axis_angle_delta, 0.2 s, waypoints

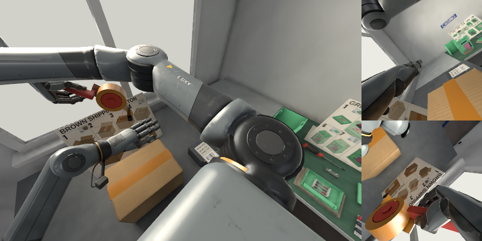R 649 -60 406, 16 -85 -50, 19 53 -83, 16, tips 18 31 123, 25 64 124, 6 63 124, -13 53 119. L 395 -126 244, 2 -44 -90, -6 90 -44, 28, tips 58 -103 74, 33 -142 97, 6 -153 101, -22 -144 97. Base. Head -45 48. Camera 112 -54 674, 47 -47 -74, -71 -71 0

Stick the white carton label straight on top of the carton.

right position: -0.4 -0.3 0.3; rotation: -1.00 0.05 0.06 0.3; gripper: 0.1; thumb: 0.2 3.4 -1.6; index: -0.1 -2.0 -0.7; middle: 0.0 -1.2 -0.4; ring: 0.0 0.0 0.0
left position: -0.4 -0.2 0.1; rotation: 0.39 -0.92 0.10 0.3; gripper: 2.8; index: 0.0 0.0 0.0; middle: 0.0 0.1 0.1; ring: 0.0 0.0 0.0
base: 0.2 0.0 0.0
